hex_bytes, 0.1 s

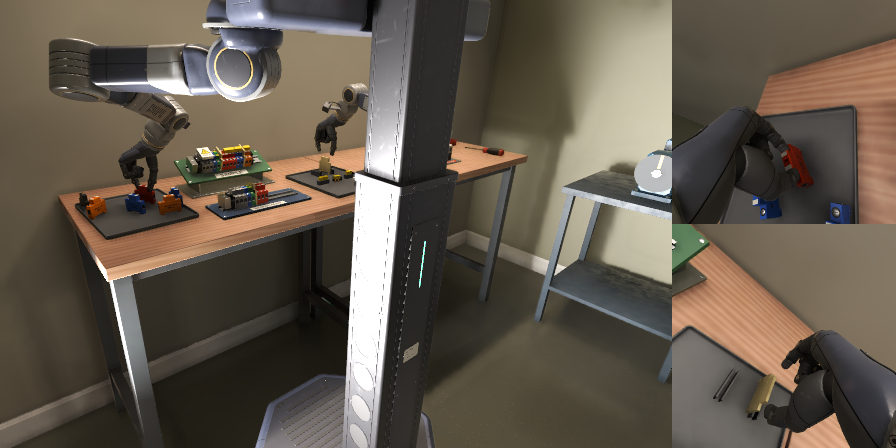R -28 324 1465, -3 100 3, -70 -4 72, 33, tips 15 13 124, 16 79 125, 6 44 74, -10 40 66, -22 39 60. L -525 356 1084, -4 100 1, 98 4 -22, 10, tips 15 -28 124, 15 -63 125, 7 -44 70, -10 -40 63, -21 -39 56. Base. Camera 1235, 1 39 92, 100 -3 0

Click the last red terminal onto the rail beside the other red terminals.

800800800800800800A648008008008008008008008008008008008008008008007FF7F472A800800800FFF80280D7FE8008008008017FF7EB8008008007F980D7FA800800800
